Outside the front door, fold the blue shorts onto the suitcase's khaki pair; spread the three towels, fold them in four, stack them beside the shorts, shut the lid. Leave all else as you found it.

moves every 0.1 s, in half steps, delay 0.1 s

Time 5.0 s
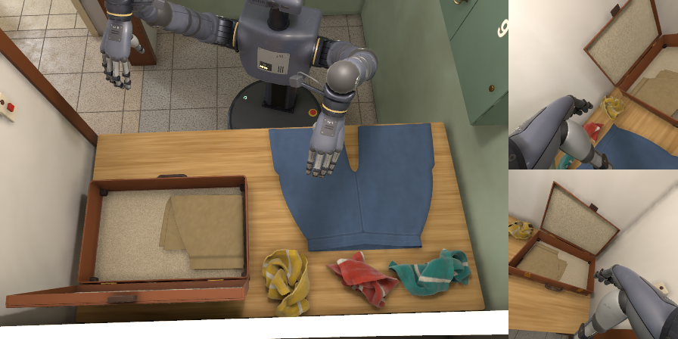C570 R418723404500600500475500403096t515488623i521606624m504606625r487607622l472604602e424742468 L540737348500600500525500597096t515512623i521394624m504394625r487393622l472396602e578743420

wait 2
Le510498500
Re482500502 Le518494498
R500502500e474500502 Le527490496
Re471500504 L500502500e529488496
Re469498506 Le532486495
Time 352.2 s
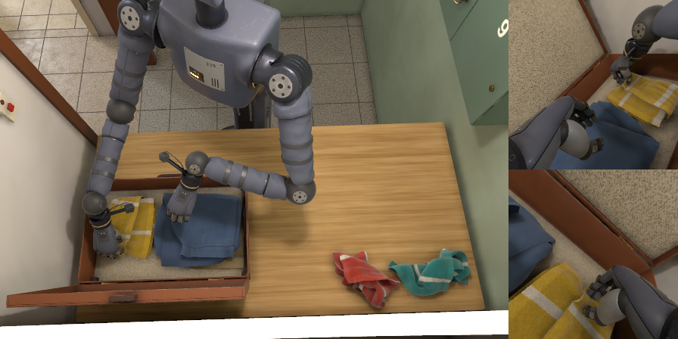C570 R381842304500600502510502400016t515528625i521559627m504558627r487554622l472557609e390781404 L435813331482598502540505592027t515474624i521432625m504432625r487432622l473431609e533777335

R498506506m500492498r501495499l500495500
Rt500508498i500497499m500496498r501498499
Rt502525493i499488496m500493496
Rt504540483i498480492m501489493
Rt506546475i498476488m501486492
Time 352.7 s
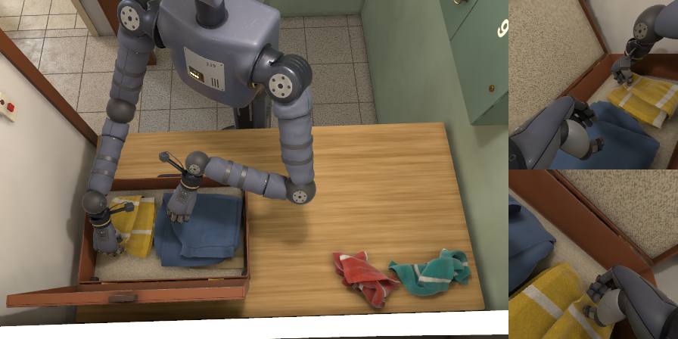C570 R381842305500600502510502400010t515530625i521557625m504554626r488549622l472551609e390781405 L435813331482598502540505592027t515474624i521432625m504432625r487432622l473431609e533777335

Ri499476488
Rr500499500
Rt506541477i499475488m504485493r500498500l500499500
R500502500l500498500
R502500501i498474488
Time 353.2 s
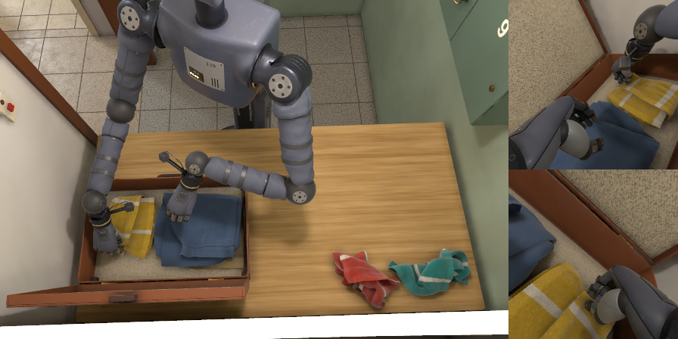C570 R381842305500600502510502400002t516537623i521556625m501553626r488548622l472550609e390781405 L435813331482598502540505592027t515474624i521432625m504432625r487432622l473431609e533777335

R502498501t506541476i498473487m503484492
R502494501t506542476m502483492
R502488501t505542475m503483491
R504486501t505543475i497473487
R509484501m502482491
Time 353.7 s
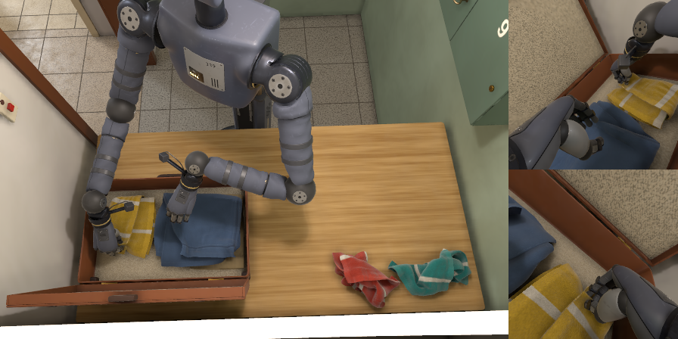C570 R381840305500600502510502400002t517537624i522555626m504553627r488547622l472549609e390782405 L435813331482598502540505592027t515474624i521432625m504432625r487432622l473431609e533777335

R513484502i497472487
R516484501500498500500t505544474i497472486
R516486501500496500500i497472486
R518486502t506546473m503483490
R521486502500498500500
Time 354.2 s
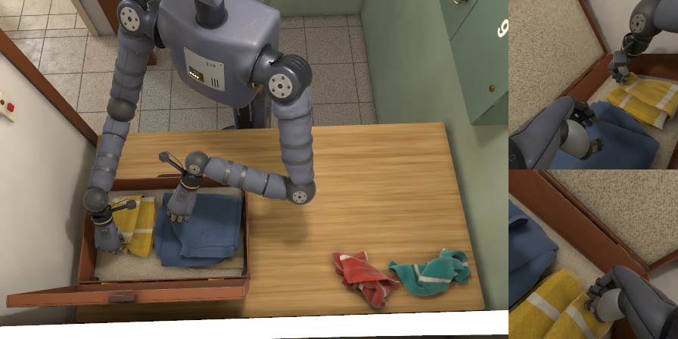C570 R385836305500600502511502401001t516536624i521554626m502551627r488547622l472549609e390782407 L435813331482598502540505592027t515474624i521432625m504432625r487432622l473431609e533777335

R521486502e493498503
R521490502500496500500e488496504
R521494502500496500500m501482490e491498503
R523500501501494498500
R522504503501494498500
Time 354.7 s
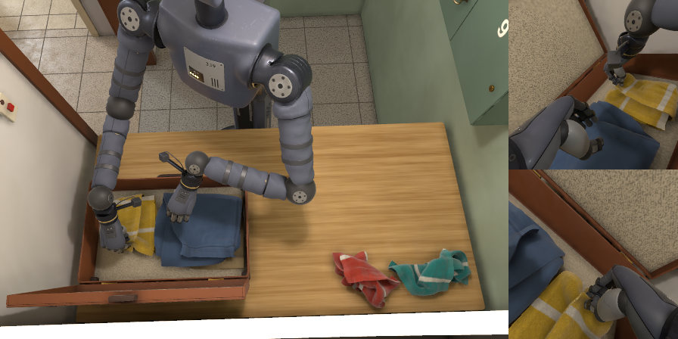C570 R390834306499600502514502401001t517537624i522554627m504552627r488547622l472549609e389782408 L435813331482598502540505592027t515474624i521432625m504432625r487432622l473431609e533777335

R524506504500494500500
R524506504500494500500
R519506503500494500500
R515504503
hold
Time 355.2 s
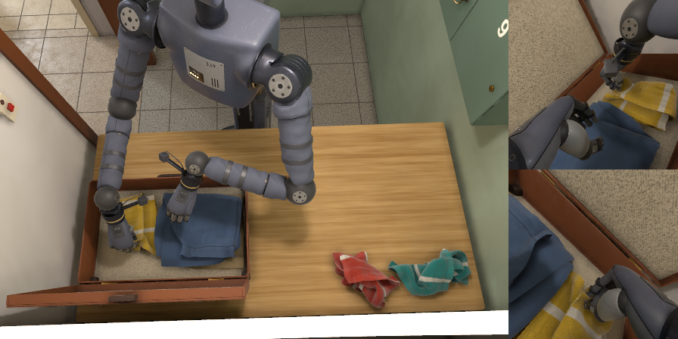C570 R396835307499600502519502402001t517537624i522554627m504552627r488547622l472549609e390783408 L435813331482598502540505592027t515474624i521432625m504432625r487432622l473431609e533777335

hold
R500500500
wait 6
R500504500
R503508499
R503512499500502500500
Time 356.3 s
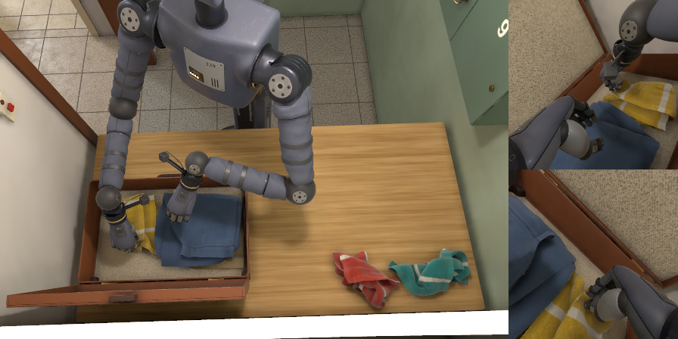C570 R397836307499600502519502402001t517537624i521554627m504552627r488547622l472549609e391783408 L435813331482598502540505592027t515474624i521432625m504432625r487432622l473431609e533777335

R503516499
R503518499500504500500
R503518499
R501516498500502500500
R502514501500502500500
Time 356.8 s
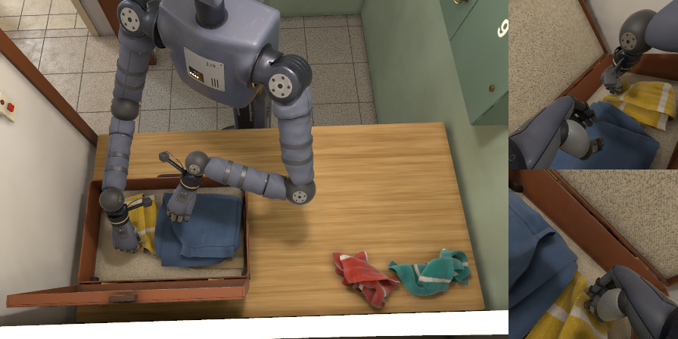C570 R398839306500600502517502402001t517537624i521554626m504552627r488547622l472549609e392784408 L435813331482598502540505592027t515474624i521432625m504432625r487432622l473431609e533777335

R502510501
hold
hold
R501508498t505544475m502483490l500501500
R502508497t503532485i498482492m501492494r499506501l498506501
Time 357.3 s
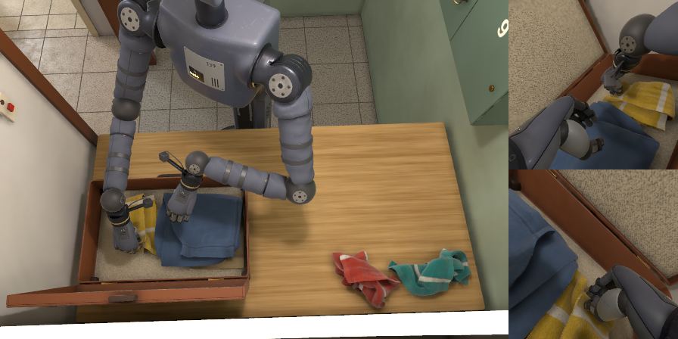C570 R398840306500600502516502401001t517537624i521554626m504552627r488547622l472549609e393784408 L435813331482598502540506592027t515474624i521432625m504432625r487432622l473431609e533777335

R502508494t500506496i499505499m500511499r499514501l498516501
R502508494t498486500i500517500m501517499r499524501l500523501
R502508494t499481500i500519500m501515499r500519500l501517500
R502506494t500479501i500517498m501515498r501510499l501509499
R501506496t500482501i500507499m500508499r501506499l502506499
